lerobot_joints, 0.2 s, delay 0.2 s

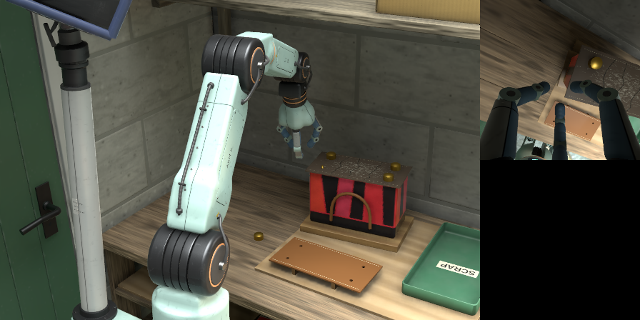R joints -12 26 84 -1 49 107, 599 126 243, 27 6 -96, -7 -99 -8, 38, tips 0 -27 146, 24 13 146, -24 14 146. Torso joints 308. Base. Camera -788 -693 990, 73 53 -44, 57 -82 -5
{"j1.pos": -11.9, "j2.pos": 26.2, "j3.pos": 83.6, "j4.pos": -0.9, "j5.pos": 48.9, "j6.pos": 106.6, "grip.pos": 27, "thumb_x.pos": 0.0, "thumb_y.pos": -26.7, "thumb_z.pos": 146.0, "index_x.pos": 23.7, "index_y.pos": 13.3, "index_z.pos": 146.2, "middle_x.pos": -23.6, "middle_y.pos": 13.6, "middle_z.pos": 146.2, "t1.pos": 307.9, "forward.pos": 0.0, "left.pos": 0.0, "turn_left.pos": 0.0}

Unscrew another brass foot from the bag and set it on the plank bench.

{"j1.pos": -7.1, "j2.pos": 43.3, "j3.pos": 51.5, "j4.pos": -0.2, "j5.pos": 72.1, "j6.pos": 138.0, "grip.pos": 27, "thumb_x.pos": 0.0, "thumb_y.pos": -26.9, "thumb_z.pos": 146.0, "index_x.pos": 22.9, "index_y.pos": 12.9, "index_z.pos": 146.2, "middle_x.pos": -24.5, "middle_y.pos": 13.9, "middle_z.pos": 146.2, "t1.pos": 307.8, "forward.pos": 0.0, "left.pos": 0.0, "turn_left.pos": 0.0}
